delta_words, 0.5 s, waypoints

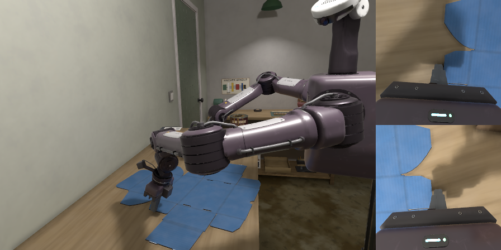R 45 492 1164, -30 94 16, 46 0 89, 0. L -150 490 793, -30 94 16, 47 0 88, 0. Base. Camera 519, -1 23 97, 100 5 0

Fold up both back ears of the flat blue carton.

R left 1 down 17 near 1 tipaway 0 open 1 L right 1 down 18 B500500500
